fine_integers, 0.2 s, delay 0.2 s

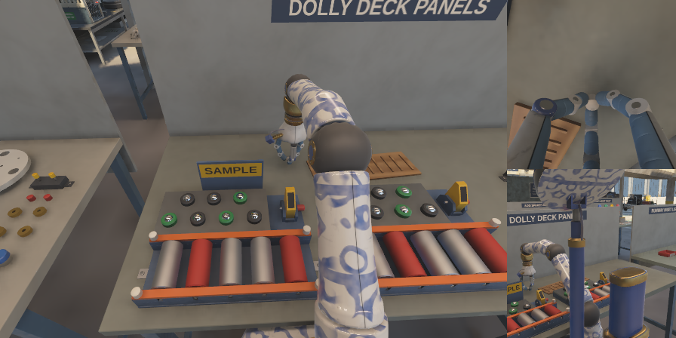R 633 -4 886, 0 0 -100, 100 0 0, 12, tips 0 -13 146, 13 7 146, -13 7 146. Base. Camera 23 147 1418, 73 -3 -69, -5 -100 0
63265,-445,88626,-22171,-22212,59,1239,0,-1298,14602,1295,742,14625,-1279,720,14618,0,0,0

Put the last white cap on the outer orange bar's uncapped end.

57111,-7358,92035,-23037,-21278,93,39,0,-286,14081,-30,12,13875,42,0,13867,-16,20,-1
